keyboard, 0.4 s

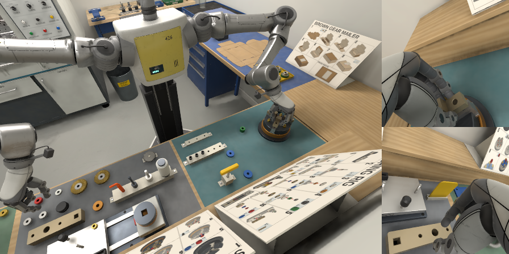R -530 563 195, 1 100 0, -28 0 -96, 10, tips 16 33 135, 17 71 136, 7 47 81, -11 43 71. L 374 621 560, 3 100 0, -82 2 57, 17, tips 16 -33 134, 26 -65 135, 7 -66 135, -11 -47 60. Camera 732, -5 75 66, 100 6 0

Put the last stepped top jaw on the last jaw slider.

L> f5 x15 index 1 0 0
